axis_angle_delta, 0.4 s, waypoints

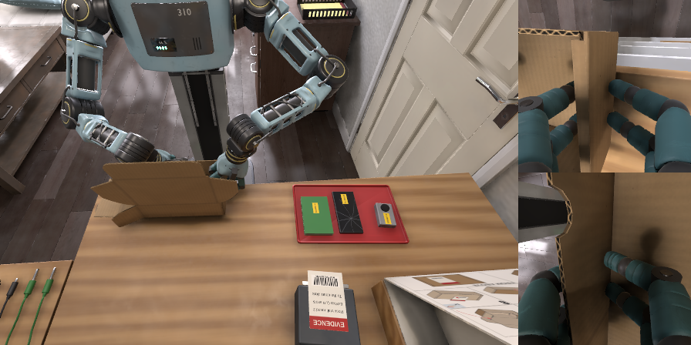R 368 -65 819, -40 9 -91, 92 -1 -40, 0, tips 18 -7 129, 19 6 128, -19 7 129, -19 -7 130. L 439 108 836, -1 -31 -95, 3 95 -31, 16, tips 19 11 127, 19 -21 130, -19 -23 130, -19 10 127. Base. Camera 893 174 1478, -61 5 -79, 8 100 0

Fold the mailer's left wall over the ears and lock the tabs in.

right position: 0.0 0.0 -0.2; rotation: 0.35 -0.78 0.52 0.8; thumb: 0.0 1.6 -0.8; index: 0.0 -2.5 -1.6; middle: 0.0 -1.9 -0.9; ring: 0.0 3.0 -2.2
left position: 0.1 1.1 5.6; rotation: 1.00 -0.03 0.00 10.1; gripper: 1.4; thumb: 0.0 0.0 0.0; index: 0.0 0.2 -0.1; middle: 0.0 0.2 0.0; ring: 0.0 -0.1 -0.1
base: 0.0 -0.1 0.0
